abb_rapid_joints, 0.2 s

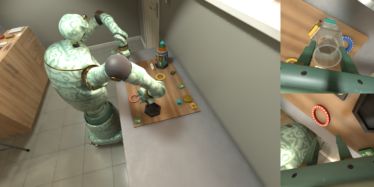R joints 2 134 -36 121 -34 68 -61, 276 -378 104, -27 57 -78, 13 -78 -61, 38. L joints 126 -1 -98 100 -97 95 -123, 385 -76 172, 1 1 -100, 19 98 1, 52. Torso joints 228. Base. Camera 45 -826 787, 30 55 -78, 80 -59 -11
T_ROB_R: MoveAbsJ [1.9,134.0,-36.4,121.4,-34.1,68.4,-60.9], vmax, fine, tool0;
T_ROB_R: g_MoveTo 37.7;
T_ROB_L: MoveAbsJ [126.4,-0.7,-97.7,99.6,-96.9,94.9,-122.7], vmax, fine, tool0;
T_ROB_L: g_MoveTo 51.8;
Set_torso [227.6];
Set_base [0.0,0.0,0.0];

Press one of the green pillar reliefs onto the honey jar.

T_ROB_R: MoveAbsJ [9.0,136.8,-48.2,124.6,-42.3,62.4,-37.5], vmax, fine, tool0;
T_ROB_L: MoveAbsJ [125.6,-0.7,-98.2,99.9,-97.3,94.2,-122.4], vmax, fine, tool0;
T_ROB_L: g_MoveTo 41.5;
